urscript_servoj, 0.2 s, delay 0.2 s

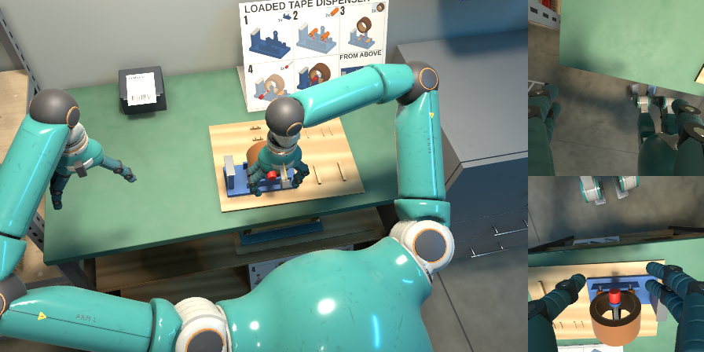R joints 144 55 -72 117 123 -93 19, 348 -33 162, 0 0 -100, 22 98 0, 70, tips 0 -44 146, 12 42 146, -12 43 147. L joints 162 94 -101 101 120 -109 131, 437 335 229, 0 0 -100, 0 -100 0, 126, tips 0 75 145, 12 -74 147, -12 -74 147. Torso joints 347. Base. Camera -131 238 1038, 49 -24 -84, -38 -92 4
servoj([2.5166, 0.9518, -1.2602, 2.0439, 2.1461, -1.6274, 0.3373]) # right
rq_move(114) # right
set_thumb([0.000, -0.044, 0.146]) # right
set_index([0.012, 0.042, 0.146]) # right
set_middle([-0.012, 0.043, 0.147]) # right
servoj([2.8303, 1.6412, -1.7658, 1.7608, 2.0872, -1.9052, 2.2881]) # left
rq_move(0) # left
set_thumb([0.000, 0.075, 0.145]) # left
set_index([0.012, -0.074, 0.147]) # left
set_middle([-0.012, -0.074, 0.147]) # left
set_torso([0.347])
set_base([0.000, 0.000, 0.0000])

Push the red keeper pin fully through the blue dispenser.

halt
